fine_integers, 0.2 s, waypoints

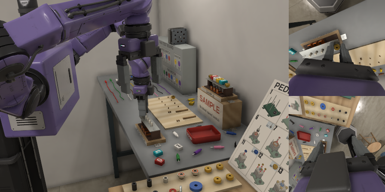R 410 -246 313, 1 0 -100, -76 -65 0, 94. L 395 120 73, 0 0 -100, 24 97 0, 23. Base. Camera 441 -968 545, -3 94 -35, 100 1 -6
40994,-24641,31316,-28505,13193,-99,9400,39492,11968,7283,3732,31164,11,2266,0,0,0

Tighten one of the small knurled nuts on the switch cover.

40999,-24635,31315,-28507,13193,-100,9400,39504,11961,7272,-5813,30848,25,3266,-7,-1,1
